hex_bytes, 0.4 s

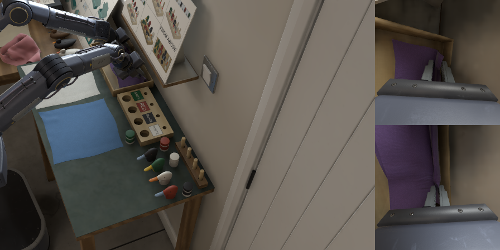R -51 1331 1365, 44 81 40, 74 -57 35, 8. L -126 1330 1516, 36 78 51, 74 -57 35, 20. Base. Camera 1362, 8 76 64, 99 -11 0

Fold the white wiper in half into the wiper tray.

80E89A783800800800D1282389F78F800800800D22800800800
